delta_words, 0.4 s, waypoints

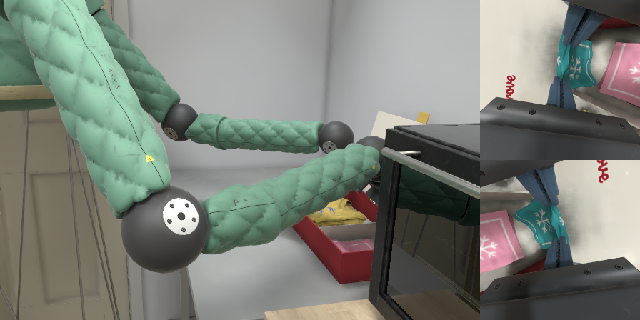R 406 371 949, 60 70 38, 71 -69 15, 3. L 390 371 1027, 71 70 -9, -70 69 -16, 3. Base. Camera 506, 0 26 97, 100 -1 0

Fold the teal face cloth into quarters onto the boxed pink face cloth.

R right 1 down 6 near 1 tipaway 0 close 3 L down 6 away 1 tipaway 0 close 2 B500500500
